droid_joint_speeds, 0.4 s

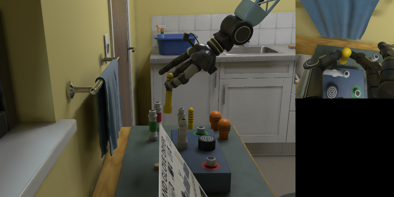R joints -43 29 -43 125 4 -15 111, 781 0 310, 75 -20 -62, -25 -97 1, 14, tips 0 -18 174, 30 94 176, 0 19 177, -30 98 175. Torso joints 523. Camera 1135 987 577, -25 -92 -29, -96 27 -3

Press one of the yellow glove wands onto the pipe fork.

[0.17, -0.25, 0.40, -0.04, -0.44, 0.20, 0.03, 1.00, 0.000, 0.000, 0.000, 0.000, 0.000, 0.000, 0.000, 0.000, 0.000, 0.000, -0.003, 0.000, 0.001]
